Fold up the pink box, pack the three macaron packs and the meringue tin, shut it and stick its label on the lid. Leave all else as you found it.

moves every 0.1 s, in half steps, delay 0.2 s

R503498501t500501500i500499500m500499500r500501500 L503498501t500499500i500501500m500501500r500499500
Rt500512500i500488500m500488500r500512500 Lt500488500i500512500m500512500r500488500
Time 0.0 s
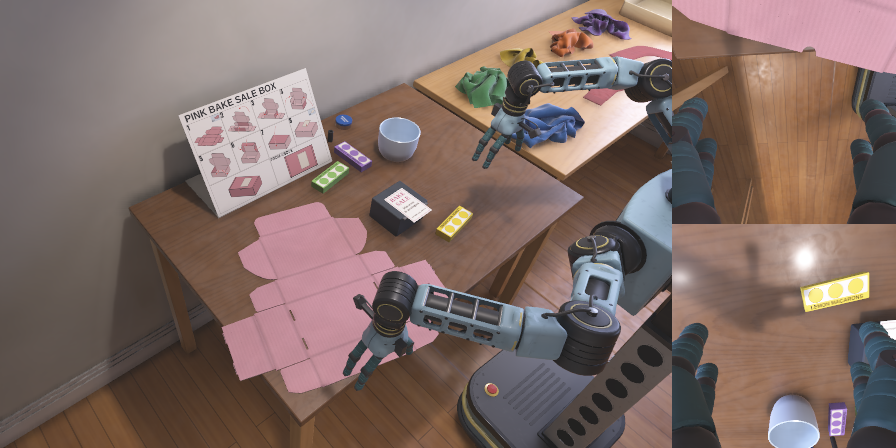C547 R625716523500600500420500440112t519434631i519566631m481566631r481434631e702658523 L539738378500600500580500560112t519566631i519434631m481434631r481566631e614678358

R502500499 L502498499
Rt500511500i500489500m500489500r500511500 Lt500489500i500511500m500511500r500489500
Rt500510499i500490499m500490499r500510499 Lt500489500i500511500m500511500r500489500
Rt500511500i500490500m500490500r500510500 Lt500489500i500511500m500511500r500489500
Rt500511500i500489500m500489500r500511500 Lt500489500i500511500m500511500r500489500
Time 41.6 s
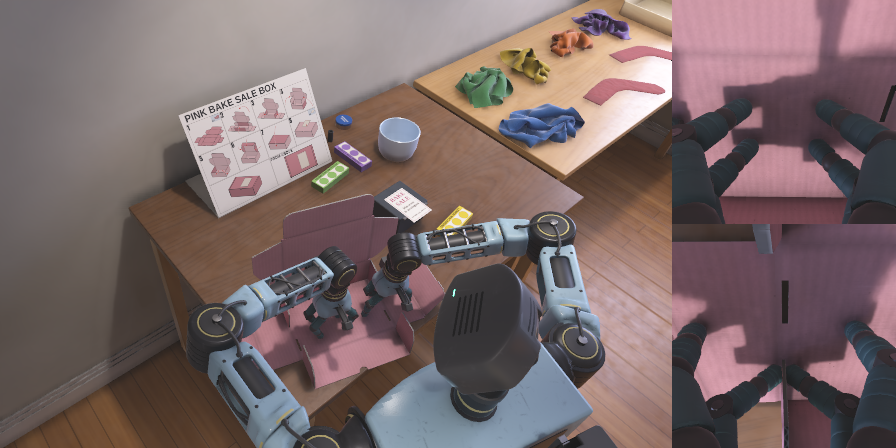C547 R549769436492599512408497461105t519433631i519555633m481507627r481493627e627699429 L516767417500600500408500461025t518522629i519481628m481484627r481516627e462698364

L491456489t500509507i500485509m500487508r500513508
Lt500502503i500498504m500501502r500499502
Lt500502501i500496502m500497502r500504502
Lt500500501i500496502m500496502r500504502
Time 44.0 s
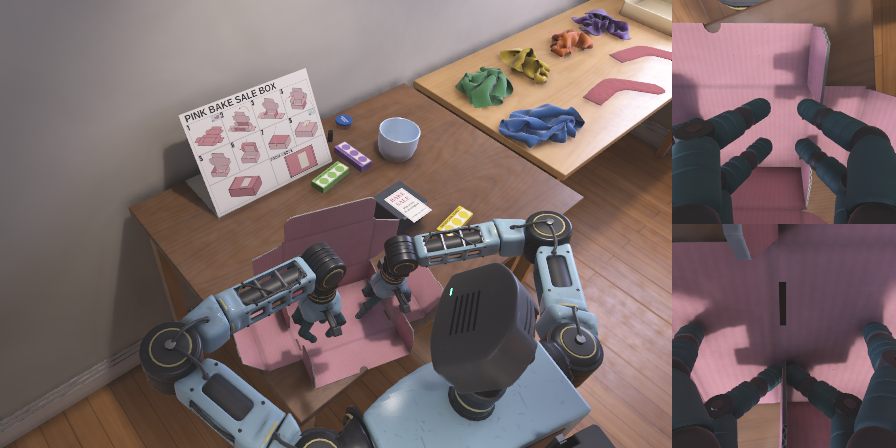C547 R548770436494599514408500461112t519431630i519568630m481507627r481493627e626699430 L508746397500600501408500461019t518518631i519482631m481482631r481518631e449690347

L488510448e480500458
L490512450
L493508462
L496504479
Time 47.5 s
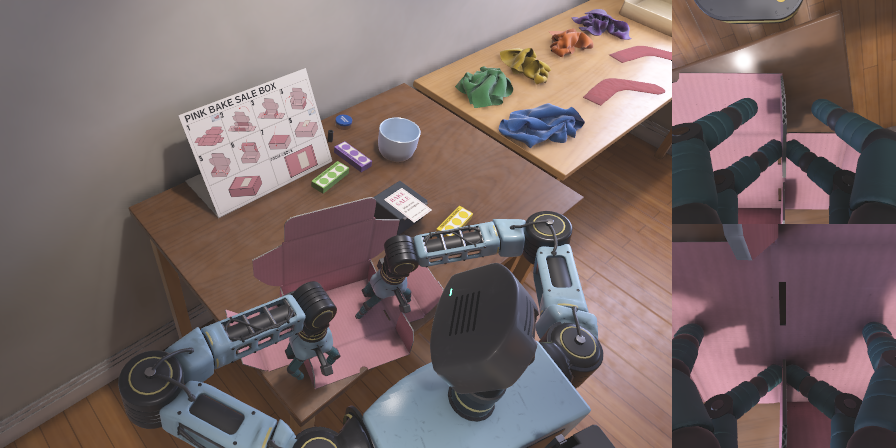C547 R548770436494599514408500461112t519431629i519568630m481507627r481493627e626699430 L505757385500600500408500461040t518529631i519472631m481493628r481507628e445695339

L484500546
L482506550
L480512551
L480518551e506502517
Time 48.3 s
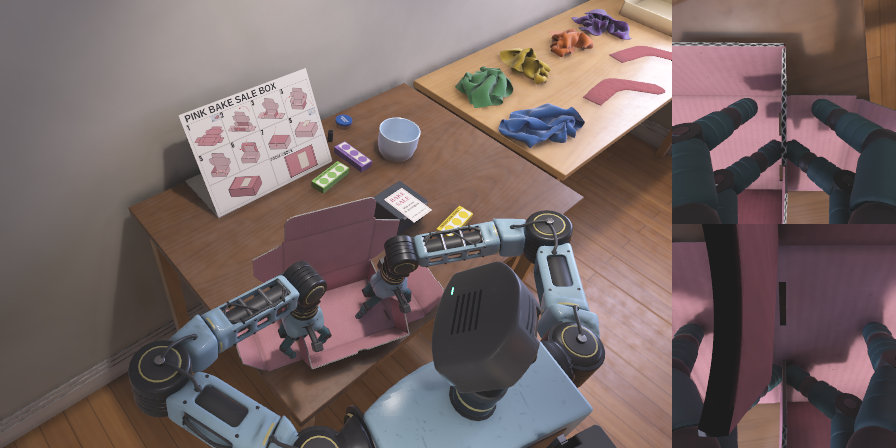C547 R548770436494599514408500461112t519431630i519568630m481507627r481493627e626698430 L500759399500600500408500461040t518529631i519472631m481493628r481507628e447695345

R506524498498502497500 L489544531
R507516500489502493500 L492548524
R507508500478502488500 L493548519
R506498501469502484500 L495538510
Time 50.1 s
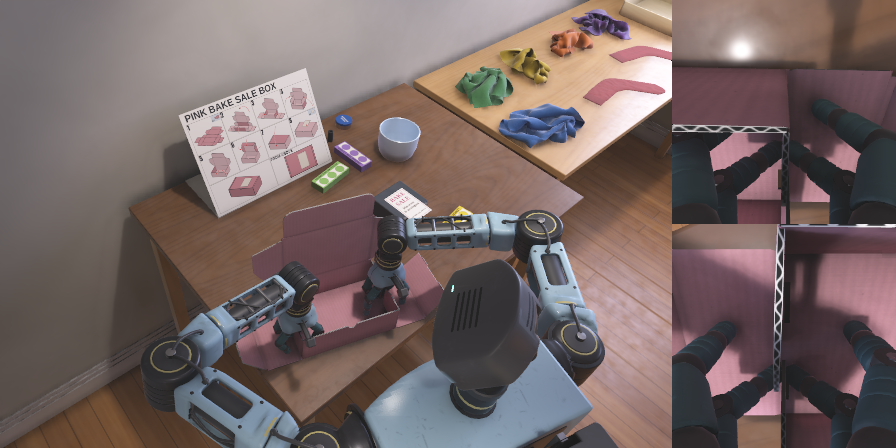C547 R549768436504600492408500461072t518463635i519551635m481507627r481493627e621699430 L497768406500600501408500461040t518529631i519472631m481493627r481507628e449699348

Rt500517497i500485500
Rt500510498i500485499
Ri500485499
Rt500505499i500485498
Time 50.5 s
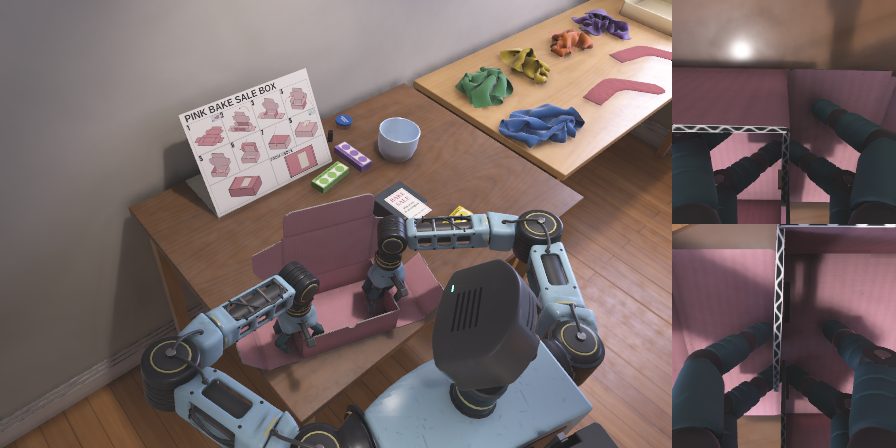C547 R549768436504600492408500461030t519488632i519534636m481507627r481493627e621699430 L497768406500600501408500461040t518529631i519472631m481493627r481507628e449699348

hold
hold
hold
Rt500507496i500487495
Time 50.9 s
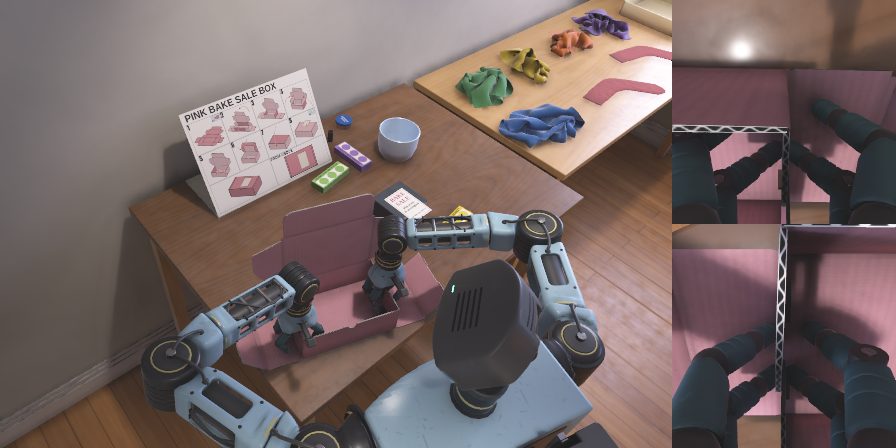C547 R549768436504600492408500461012t519490632i519519634m481507627r481493627e622699430 L497768406500600501408500461040t518529631i519472631m481493627r481507628e449700348

Rt500511494i500486495
Rt500514492i500486495
Rt500514492i500487494
Rt500515492i500487494
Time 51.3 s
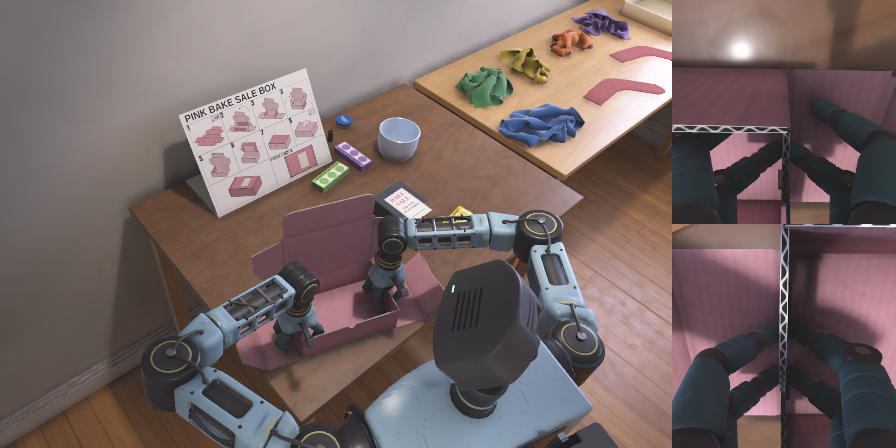C547 R549769436504600492408500461000t519493630i519508631m481507627r481493627e622699430 L497768406500600501408500461040t518529631i519472631m481493627r481507628e449700348

Rt500515493
Rt500515494
R499500498
Rt500514494
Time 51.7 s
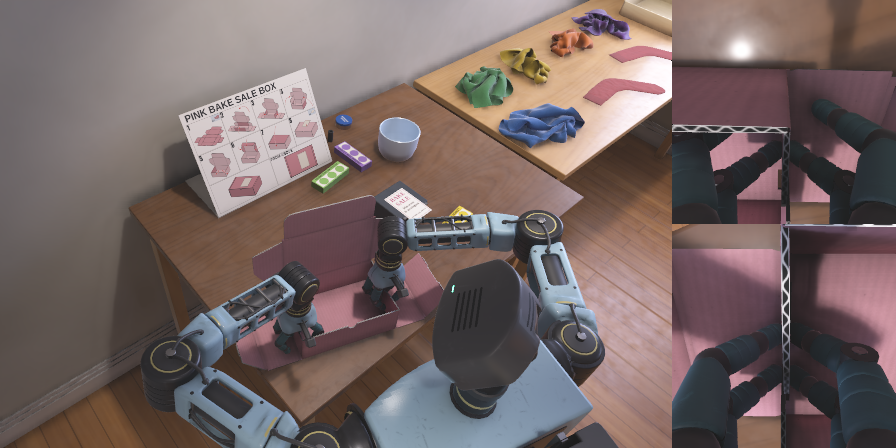C547 R549769436504600492408500461000t519495629i519509631m481507627r481493627e622699430 L497768406500600501408500461040t518529631i519472631m481493627r481507628e449700348

hold
hold
R499504498504500502500 L501508497m500506498r500494498
R499508498509500504500 L501506497m500499500r500499500
R501512497513500506500 Lt500502500i500498500m500498500r500502500
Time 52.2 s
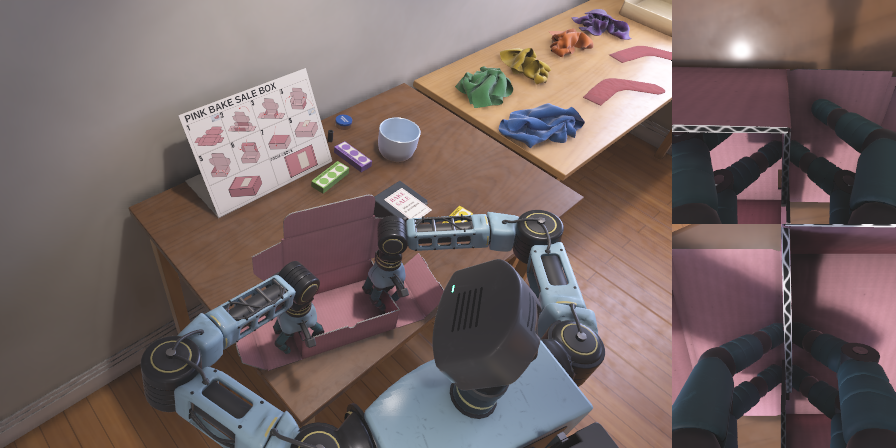C547 R549768436504600492408500461000t518496630i519509631m481507627r481493627e622699430 L497768406500600501408500461040t518529631i519472631m481493627r481507628e449700348

R500514496516500506500 L500498500t500505500i500495500m500496500r500504500
R501518497513500506500 L500460500t500506500i500493500m500485502r500515501
R501520497513500506500 L500418500t500502500i500498500m500478503r500522502
R501524497513502506500 L494388499t500499500m500482503r500518503
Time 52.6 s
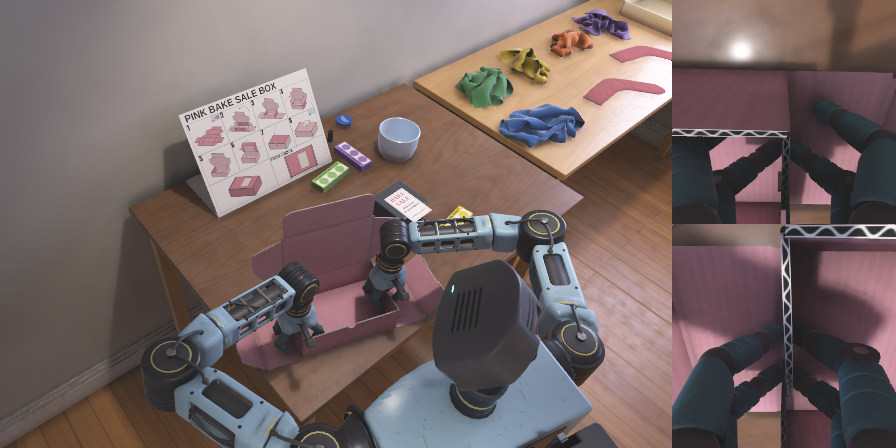C547 R549769436500600500408500461000t519496630i519510631m481507627r481493627e624698430 L497768406500600500408500461046t518531632i519470631m481490628r481510628e449699348

R501526497512502504500t500496500 L483384496501500497500
Rt500494501 L444406490505500485500m500495501r500505501
R499520498506500501500t500493501 L401436482512500471500e458490392
L368462475516500462500m500498500r500502500
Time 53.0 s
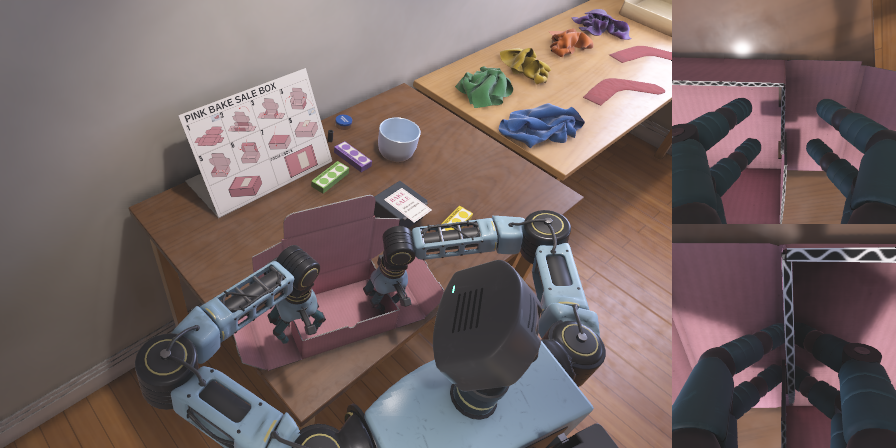C547 R549770436497600506408500461000t519494630i519509630m481507627r481493627e625699430 L495751406501600501408501461048t518532632i519468631m481471631r481529631e447693344

Rt500499502 L355476473520500457500
Rt500502502 L354494472521500454500
L360514470521500454500
R506520501 L374548466521500451500
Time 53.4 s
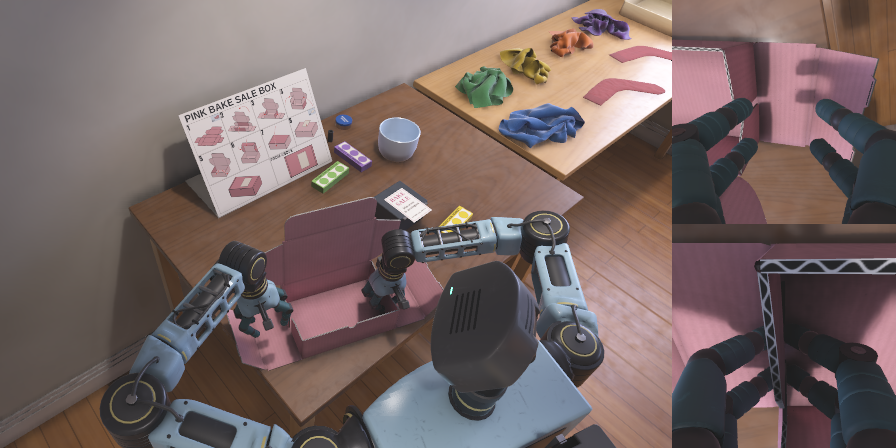C547 R548770436497600507408500462000t519491629i519506629m481507627r481493627e625699430 L475745402523597510411525463047t518532632i519468631m481469631r481531631e440696322

L392578464524500452500
L426596473518500465500
L460596485512500481500
L485568495
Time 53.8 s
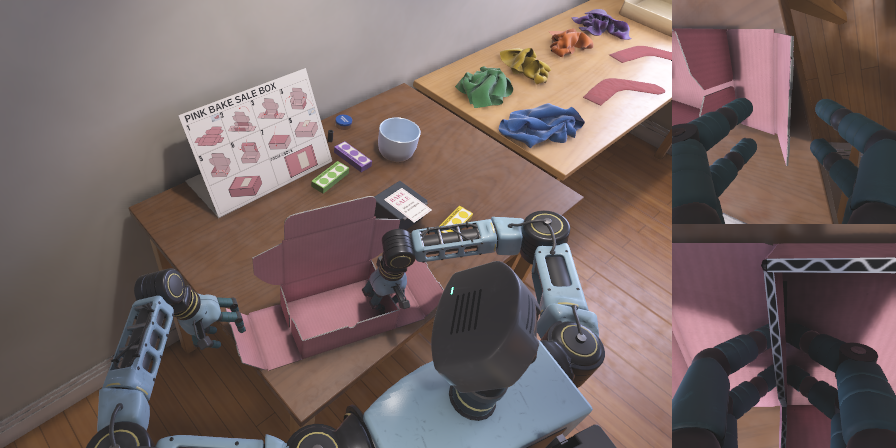C547 R549770436497600507408500462000t519493630i519507630m481507627r481493627e625699430 L455752398550584520422554467047t518532632i519468631m481469631r481531631e440701311

L497538499
L502514499
hold
hold
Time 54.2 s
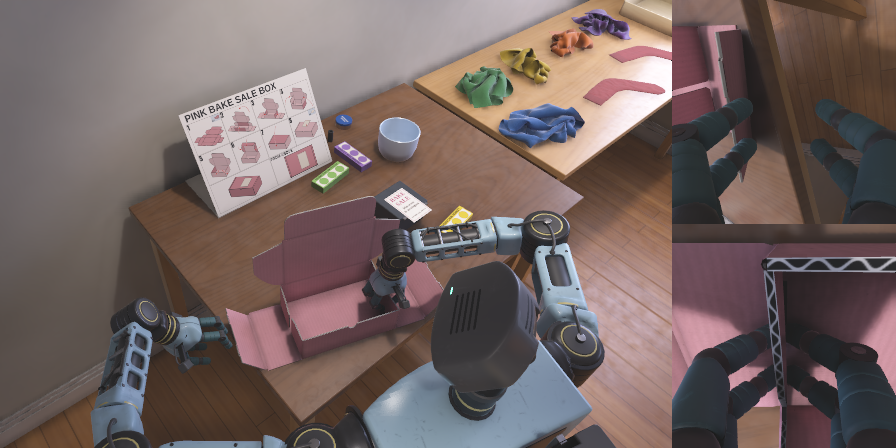C547 R549770436497600507408500462000t519493630i519507630m481507627r481493627e625699430 L451763396555580523426559469047t518532632i519468631m481469631r481531631e440704311

hold
L519506514504500488500
L539514528510502475500e501510521
L560514535510502475500
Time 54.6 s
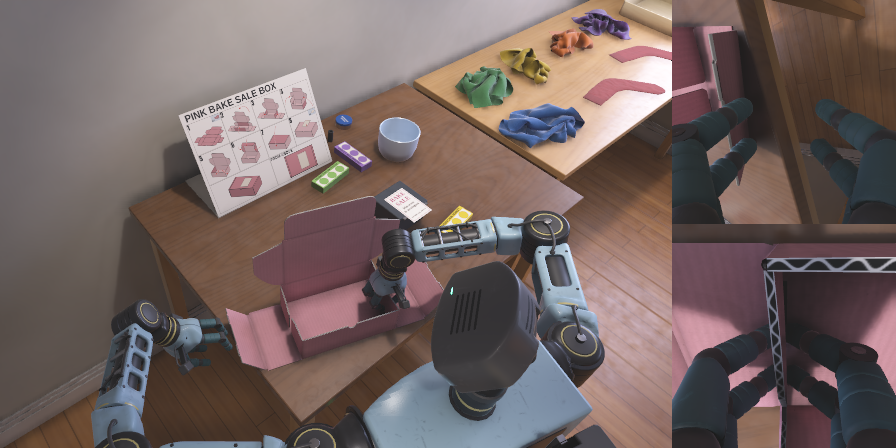C547 R549770436497600507408500462000t519493630i519507630m481507627r481493627e625699430 L452764397555580523426560470047t518532632i519468631m481469631r481531631e440704311

L575510536506502484500
L582504536505500492500
L584502535502500496500
L574500531502500496500
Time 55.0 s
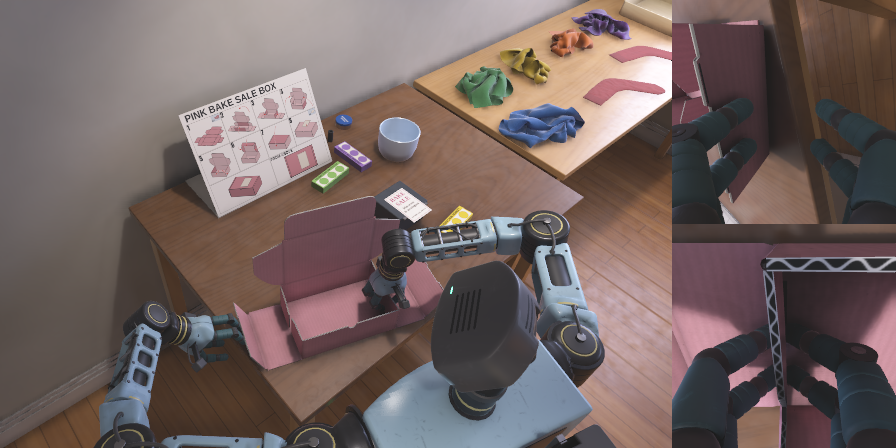C547 R549770436497600507408500462000t519493630i519507630m481507627r481493627e625699430 L463765402564572526433569473046t518532632i519469631m481469631r481531631e440706315

L564500526
L552498522
L549502521t500491500i500498500
L543498520t500486500m500499501
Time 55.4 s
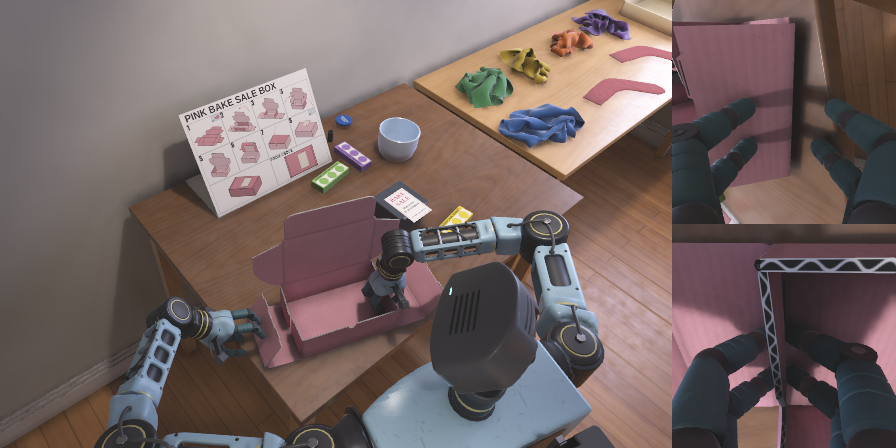C547 R548770436498600507408501461000t519492631i519506630m481507627r481493627e625699430 L471764405564572526433569473055t518542631i519471631m481469631r481531631e440706317

L538492516t500480500i500497500
L536484515t500475500
L536476515t500469499i500499500
L538466516t500463498m500497500e499492498
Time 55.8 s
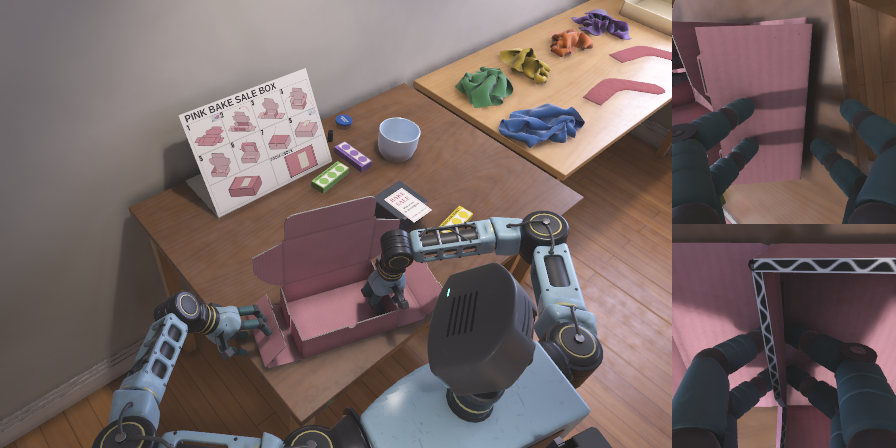C547 R548770436498600507408501461000t519492631i519506630m481507627r481493627e625699430 L473763406563574525431567472067t519552630i519469631m481471631r481531631e440706318

L541456517t499457497e498486501
L543450520t499458495m500496500
L532454513t500501500m500498500
L529456512t500512502m500499500
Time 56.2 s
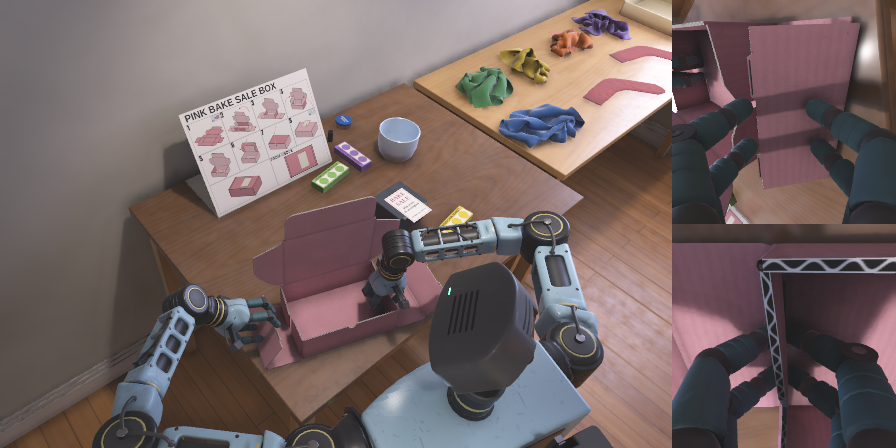C547 R549770436497600507408500462000t519493630i519507630m481507627r481493627e625699430 L480757409565572526433570474031t518516628i519468631m481469631r481531631e440704320

L536460515t500516504m500501500
L542470518t500512502
L542484518t500508501
L538500516501500502500
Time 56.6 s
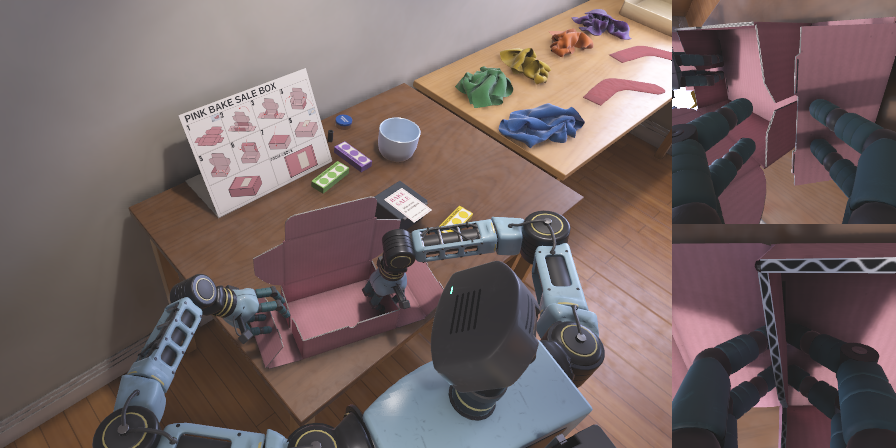C547 R549770436497600507408500462000t519493630i519507629m481507627r481493627e625699430 L485750411565571527434571474046t519531631i519468631m481468631r481531631e440702321

L532514513504500507500
L528522511508498516500t500496499i500505499m500505499r500495499
L528520511513498527500t500489498i500513497m500514497r500487497
L532518510516496540500t500483496i500522494m500522494r500478494
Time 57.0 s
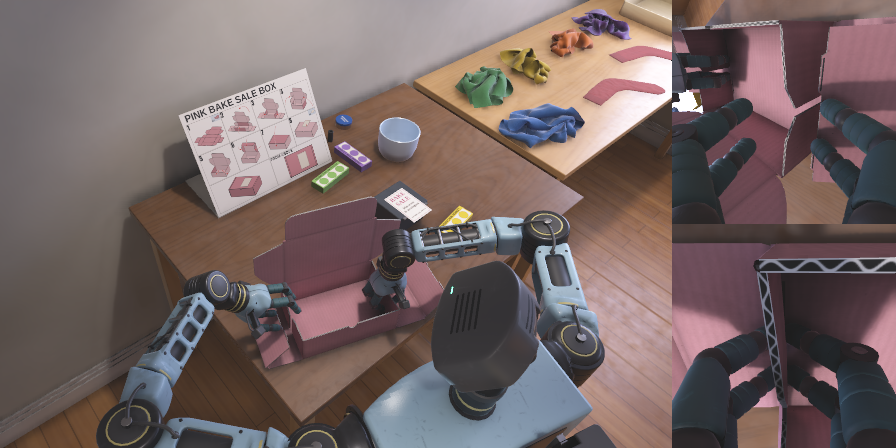C547 R549770436497600507408500462000t519493631i519506629m481507627r481493627e625699430 L490751413563573528432569475050t519535631i519469631m481469631r481531631e441703323

L532514510517494549500t500500501i500497501m500496501r500504501
R506518501 L530514510521490555500
R504514500500500500500 L524514508523486559500t500511503m500486503
R504510500499502498500 L519518507528484563500t500509501
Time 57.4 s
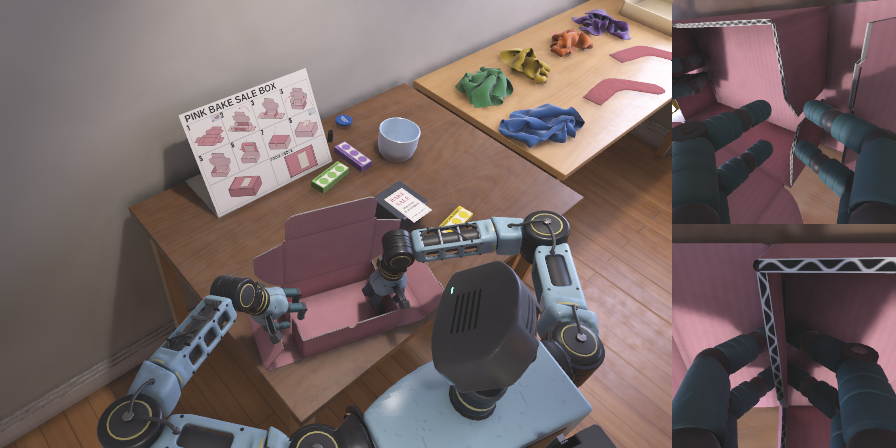C547 R549770436497600507408500462000t519493631i519507629m481507627r481493627e625699430 L494754414542583537417551478033t519526630i519476630m481476630r481524630e441700325

R503506498 L516516506530484559500
R503506498499502498500 L509510504525488543500t500507500i500498500e507494529
Rt500501500
R503506498500500500500t500502500
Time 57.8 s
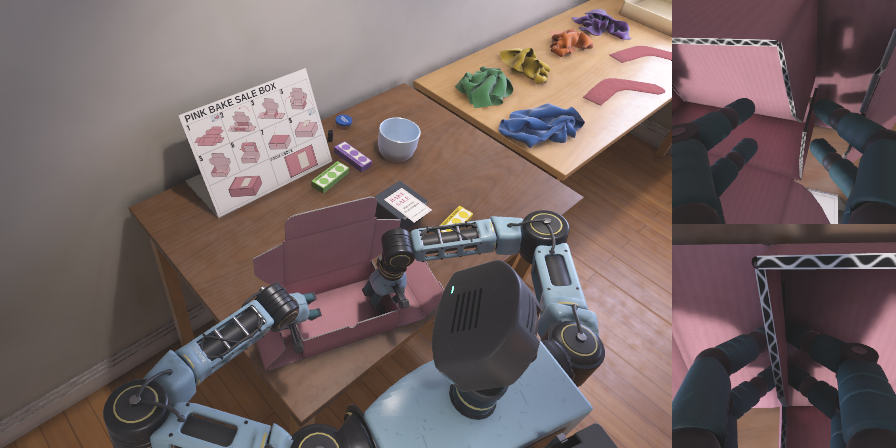C547 R549770436498600506407500463000t518493631i519507630m481507627r481493627e625699430 L497757416510585552406525477046t519532631i519470631m481469631r481531631e442698330

Rt500503500 L500500500t500498500
Lt500496500
hold
L502500499
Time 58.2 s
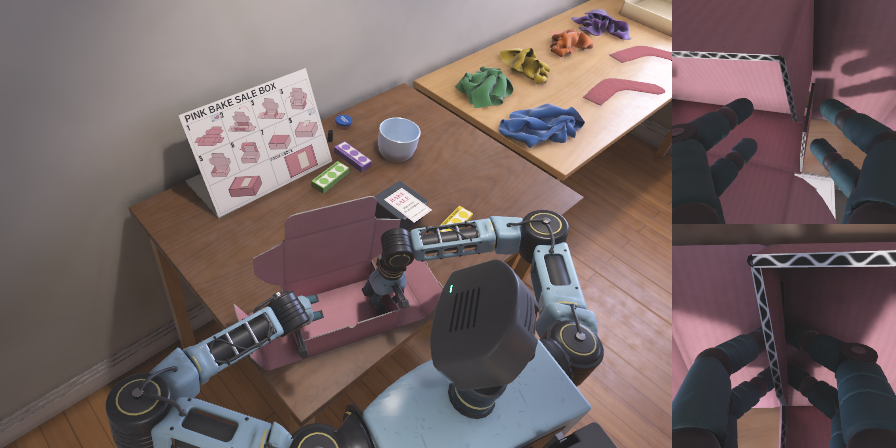C547 R549769436498600506407500463000t518492632i519507630m481507627r481493627e625699430 L496757416506583555405523476049t519534631i519469631m481469631r481531631e442698330

hold
L502500496t500499500
hold
hold
hold
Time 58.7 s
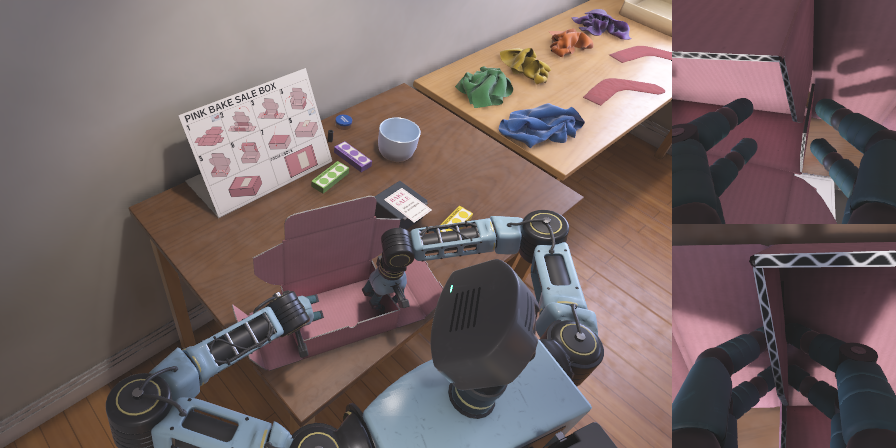C547 R549769436498600506407500463000t518493632i519507630m481507627r481493627e625699430 L496757416506583555405523476046t519531631i519469631m481469631r481531631e442698330

R503510498 L494470502467494497500
R503512498 L486440500436492493500
R506514498503500501500 L464424487429496486500
R506516498 L441428471442500475500
R505518497 L407442457465502468500
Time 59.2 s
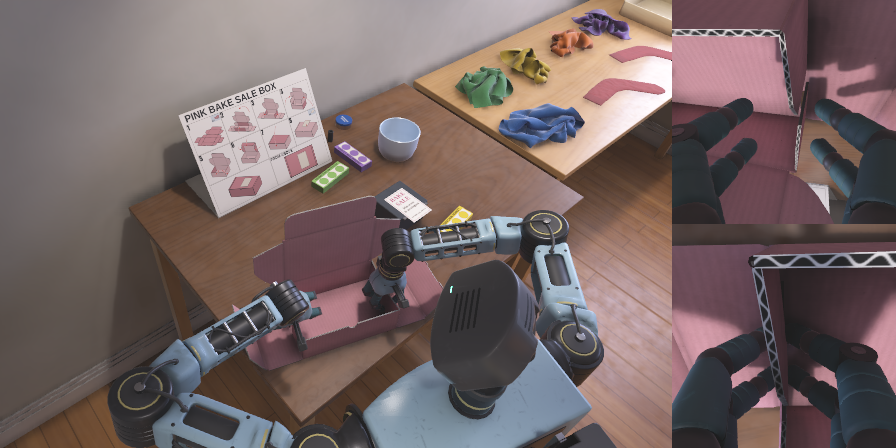C547 R549769436498600506407500463000t518493632i519507630m481507627r481493627e625699430 L494752415506593537407518469046t519531631i519469631m481469631r481531631e444693336

R503520498503500501500 L380456446481504462500
L367470442491504460500
L364484442496504460500
L375518449506502454500
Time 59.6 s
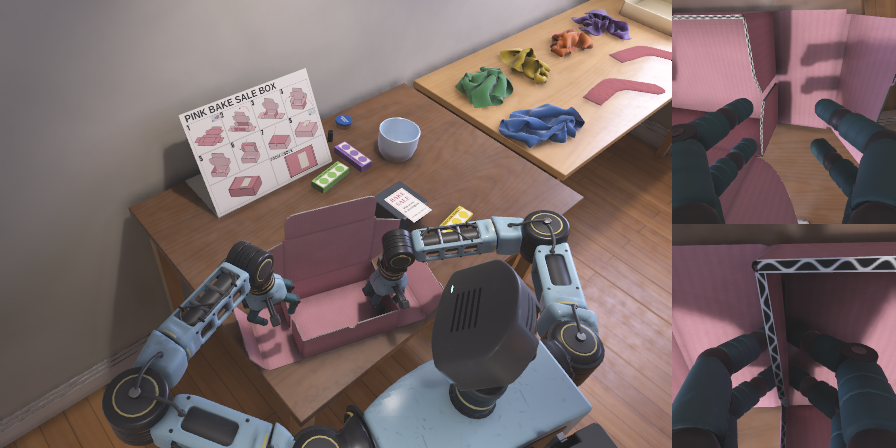C547 R549769436498600507407500463000t518493631i519507630m481507627r481493627e625699430 L479743408523596518410528466046t519531631i519469631m481469631r481531631e441694324

L393556454515502448500e496532434
L422588467519500448500e500534455
L449602480519500455500
L484598494515498467500
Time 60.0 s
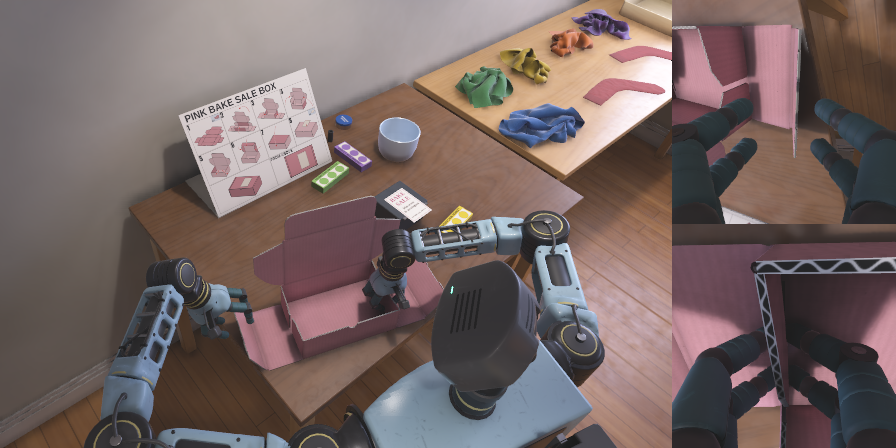C547 R549769436498600507407500463000t518493631i519507630m481507627r481493627e625699430 L460747400549585519421553469046t519531631i519469631m481469631r481531631e440699313

L516584506509498477500
L545556519506498487500
L564530526
L574512531502500499500
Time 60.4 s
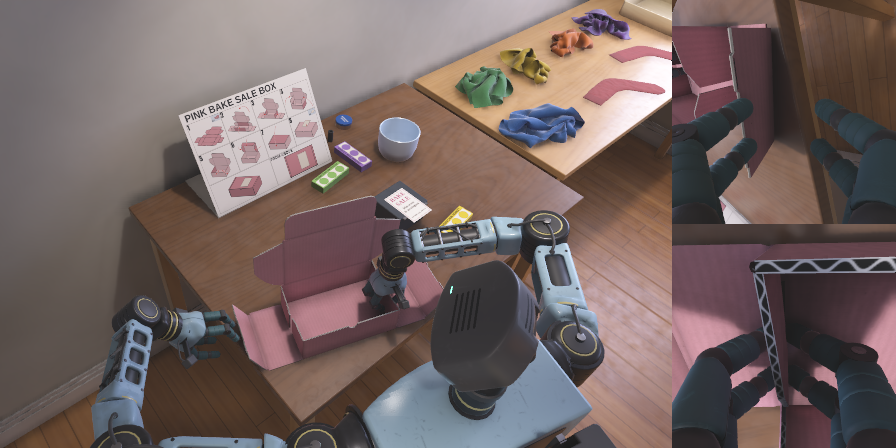C547 R549769436498600507407501463000t518493631i519507630m481507627r481493627e625699430 L457762399565572526433570473046t519531631i519469631m481469631r481531631e440704314

L577506532
L570504529
L558504525e501498523
L544504517
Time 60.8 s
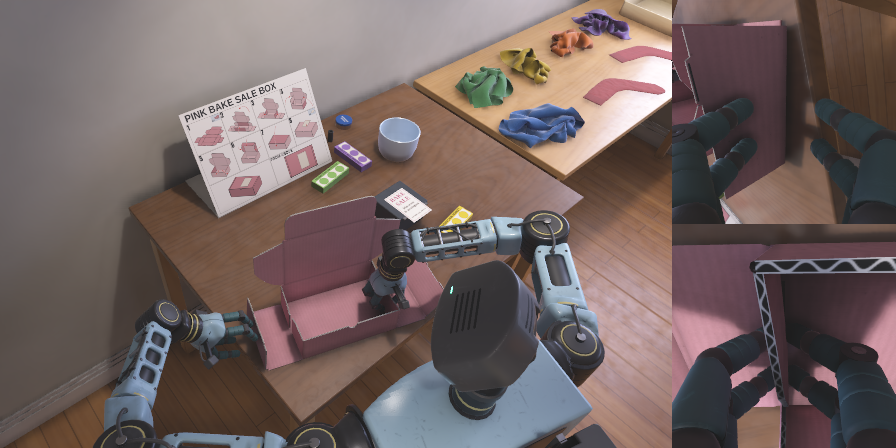C547 R549769436498600507407501463000t518493631i519507630m481507627r481493627e625699430 L469765404566571527434571474046t519531631i519469631m481469631r481531631e440706317

L532502513
L521502508m500498500
hold
hold
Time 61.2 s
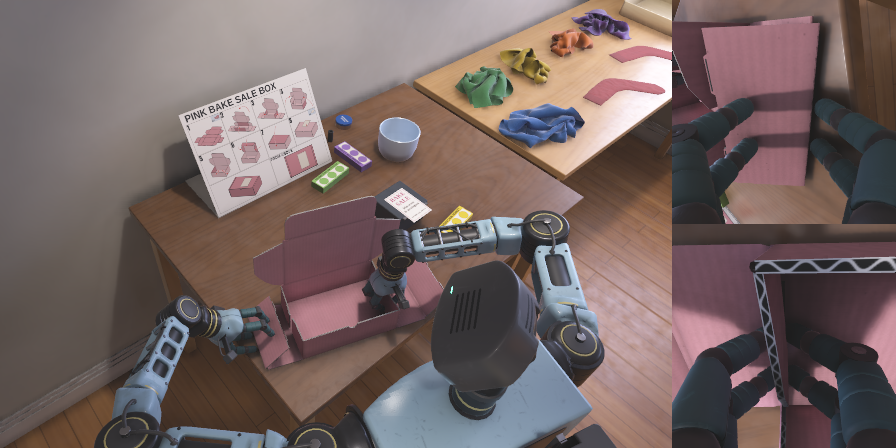C547 R549769436498600507407501463000t518493631i519507630m481507627r481493627e625699430 L476766407566571527434571474046t519531631i519469631m481470631r481531631e440705319

hold
L507496503
L507490503m500501500
L507484503r500499500
L509478504
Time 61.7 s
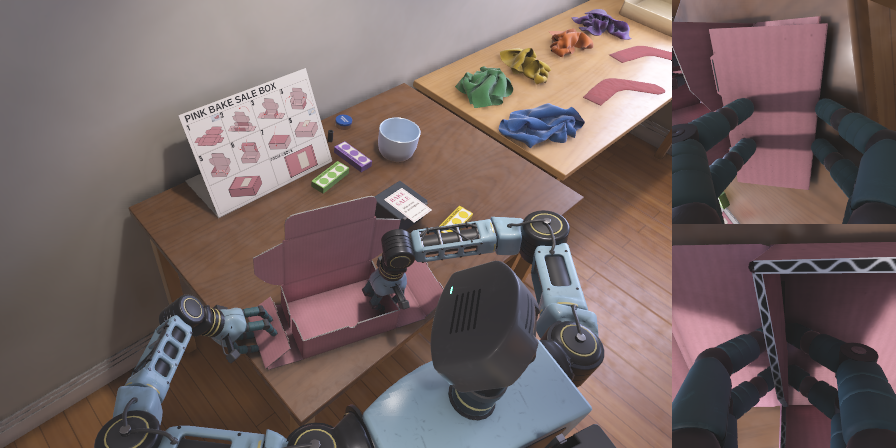C547 R549769436498600507407501463000t518493631i519507630m481507627r481493627e625699430 L476765407565571526434571474047t519532631i519469631m481468631r481532631e440705319

L509476504r500497500
L512472504
L515470505t500498499
L519466507t500497499r500496499
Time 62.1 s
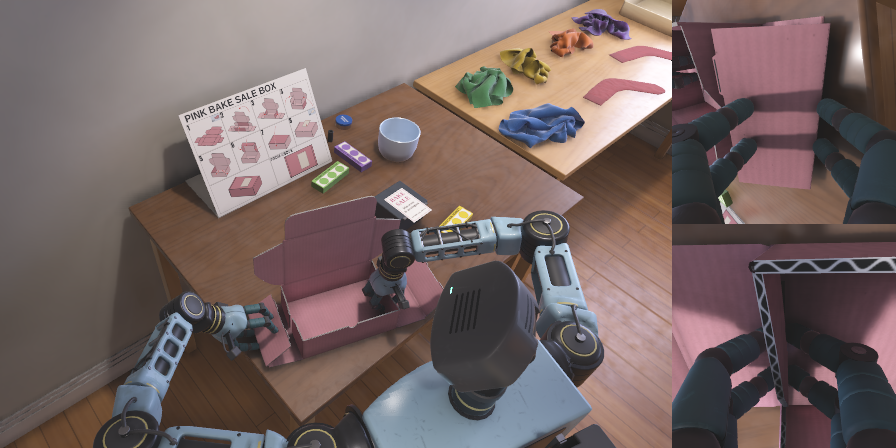C547 R549769436498600507407501463000t518493631i519507630m481507627r481493627e625699430 L477762407565571527434571474047t519533631i519469631m481469631r481533631e440704319

L520464509
L523466509t500497500i500499501
L517476508t500497500r500496500
hold
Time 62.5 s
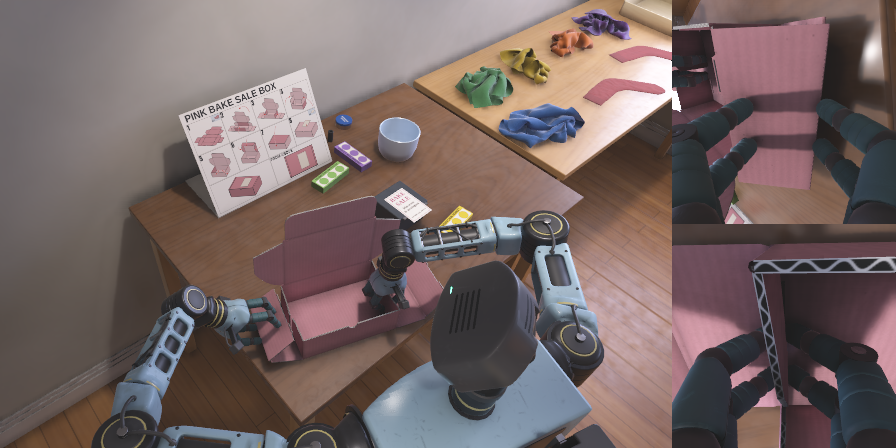C547 R549769436498600507407501463000t518493631i519507630m481507627r481493627e625699430 L479756408565571527434570474047t519532631i519469631m481469631r481532631e440703319

Li500501500
Lr500497500
L506500501
Lr500498500
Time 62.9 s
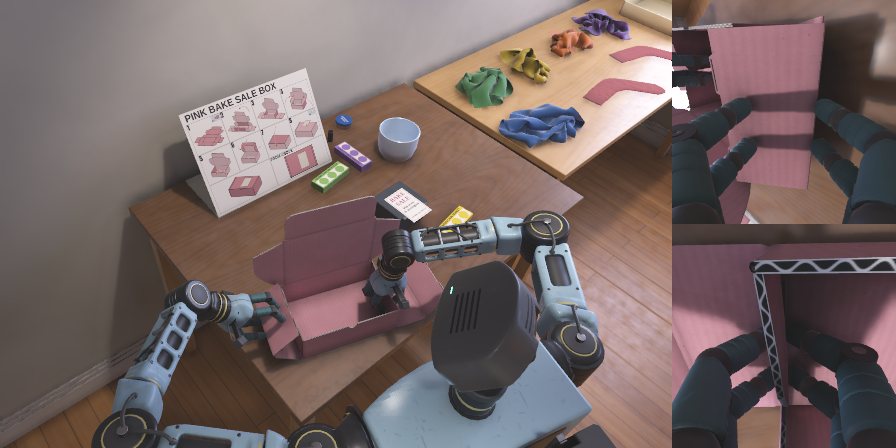C547 R549769436498600507407501463000t518493631i519507630m481507627r481493627e625699430 L480754409565571527434571474046t519530631i519468632m481469631r481530631e440702319

L509494504i500502499
L519484507t500500501
L528476511
L537470514i500501500r500499500
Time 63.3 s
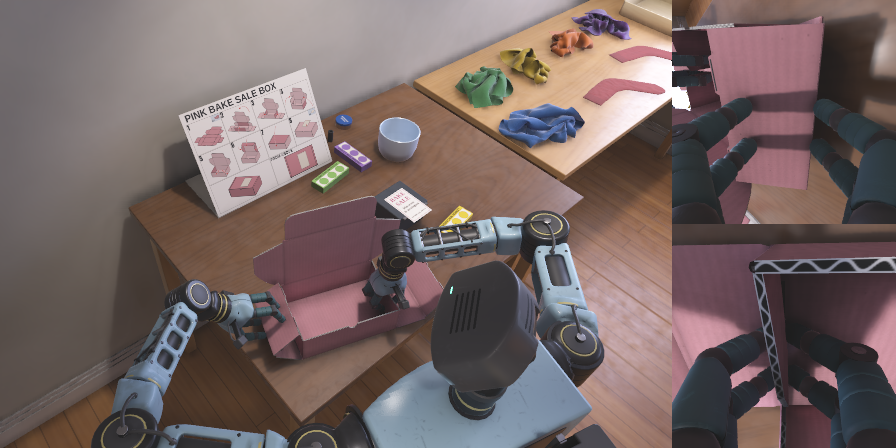C547 R549769436498600507407501463000t518493631i519507630m481507627r481493627e625699430 L481754409565571527434571474045t519530631i519469631m481469631r481530631e440702319

L540476518
L541488517i500499500
L536504515501500502500
L529516512504500507500t500500499
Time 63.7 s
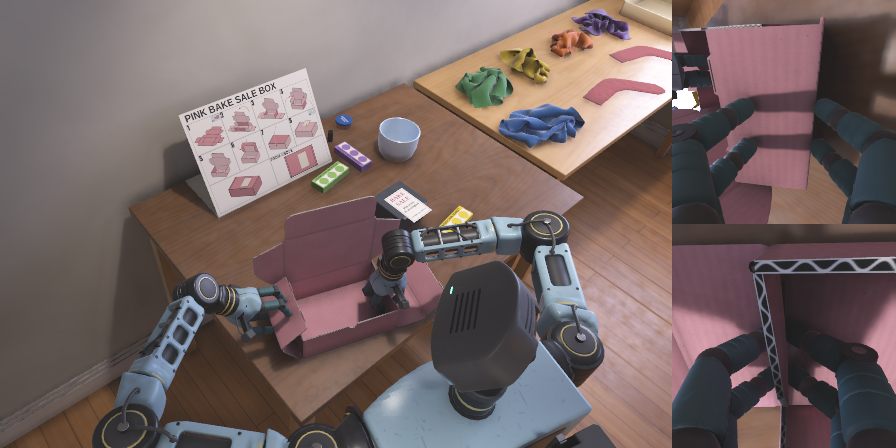C547 R549769436498600507407501463000t518493631i519507630m481507627r481493627e625699430 L486749411565571527434571474045t519530632i519470631m481469631r481530631e440701322

L527520509508498516500r500500501e501494509
L527518509513498527500e499484503
L530516510514496536500t500501500
L532514510516496544500i500501500r500499500
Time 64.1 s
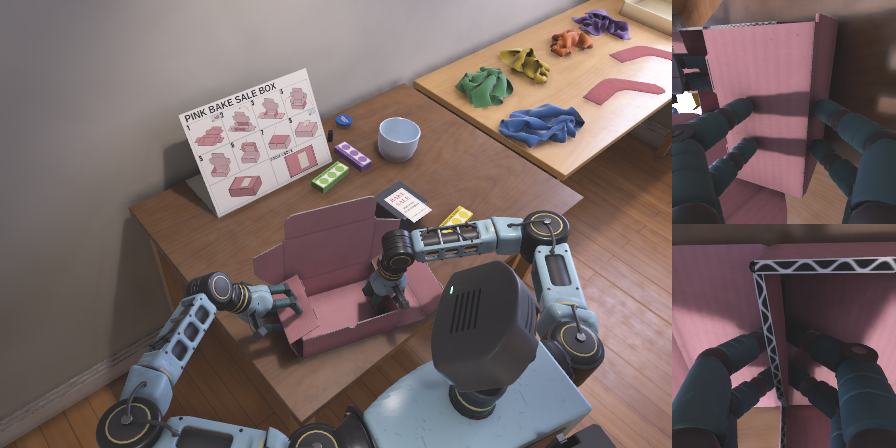C547 R549769436498600507407501463000t518493631i519507630m481507627r481493627e625699430 L491752413561574529431568475046t519530631i519468631m481469631r481530631e440701323

L531514509518492550500r500500499
R506518498 L526514507521488555500
R506514498 L520514506525486558500i500502500
R506510498504500502500 L518514505529484560500i500502501
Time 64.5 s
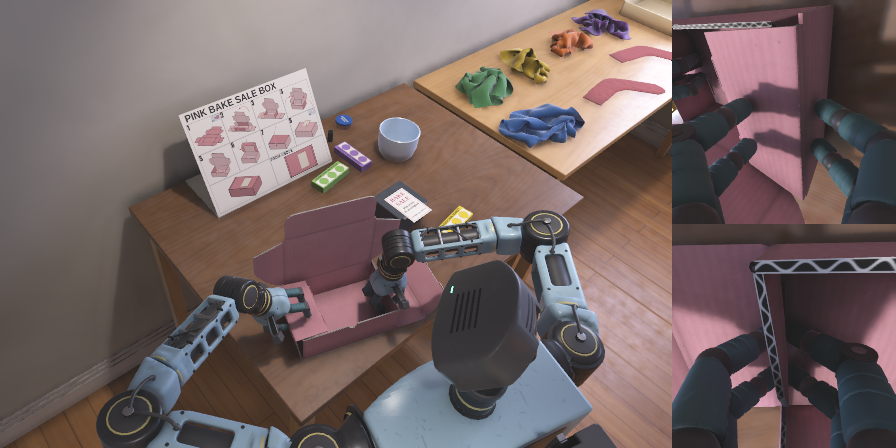C547 R549769436498600507407501463000t518493631i519507630m481507627r481493627e625699430 L495755414540584538416550478047t519531631i519468631m481469631r481531631e441697326

R504508500 L513510506528486551500r500499500
hold
L505500504510494515500
hold
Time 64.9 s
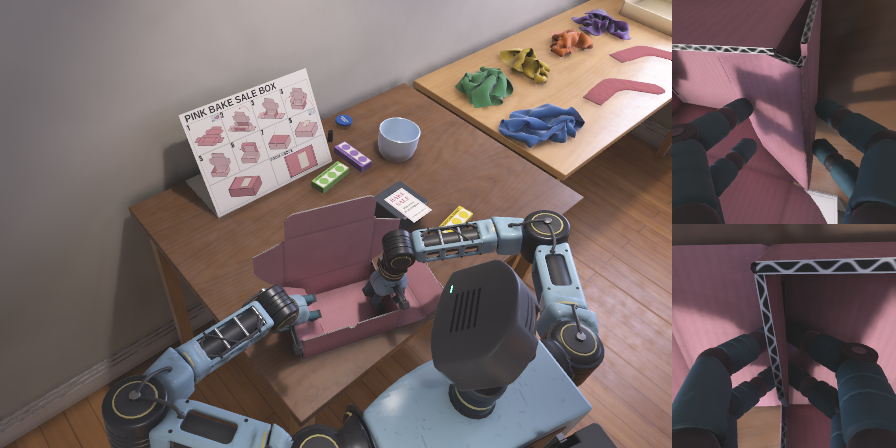C547 R549769436497600508407500463000t519493631i519507630m481507627r481493627e625699430 L497757415510585552406526477046t519531631i519469631m481469631r481532631e442696330

Lr500497500
Lt500499500
L499504503501500502500t500500501m500505500r500499500
L498506504507494503500i500501500
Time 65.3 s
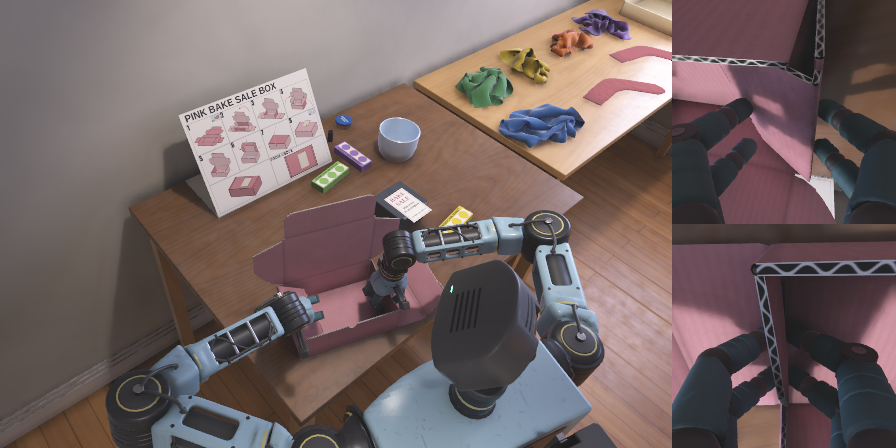C547 R549769436497600509407500463000t519493631i519507630m481507627r481493627e625698430 L497757415506583555406523476047t519532631i519469631m481469631r481533631e442696331

L494510506513486501500
L491514508518480503500m500505501r500500499
L490516506518478503500t500500499i500501500m500505500
L488516507518480503500i500501500m500505500
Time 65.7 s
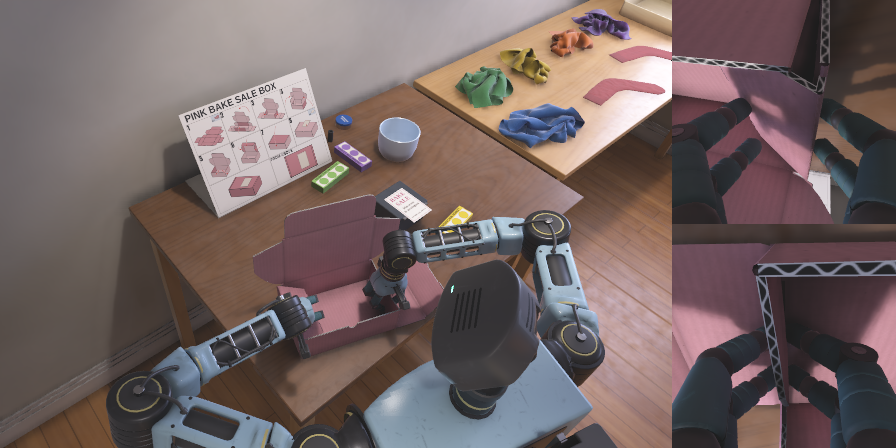C547 R549769436497600509407500463000t519493631i519507630m481507627r481493627e625698430 L496757416503580560407524472049t519532632i519467631m481474631r481532631e442697331

L489518505515482502500i500501500m500506500r500500501
L488518503513488501500i500501500m500505500r500500501
L488518500509492504500i500501500m500505500
R503510498 L490520499508494505500t500499500m500502499r500498500
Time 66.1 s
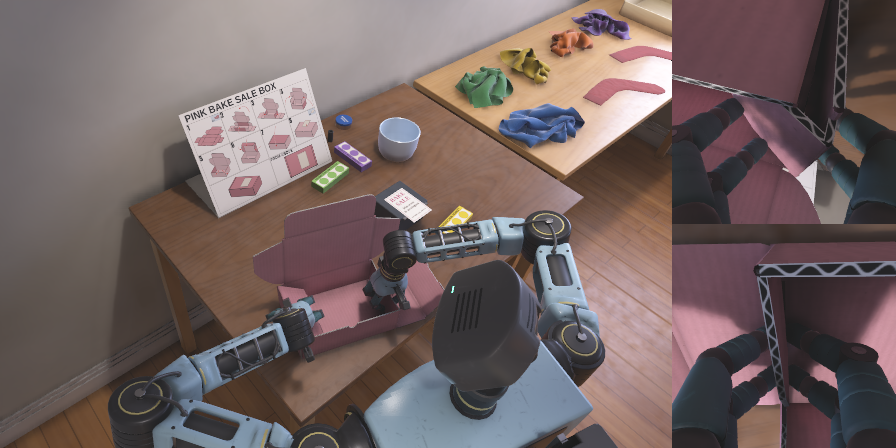C547 R549769436496600509407500463000t519493631i519507630m481507627r481493627e625699430 L495759417497574567410528466055t519532631i519461631m481480631r481533631e442700330

L490520499507496503500t500494499i500512499m500510496r500491498
L488520500504496502500i500513500m500511496
L487520499502496503500i500513500m500511497
L485522498
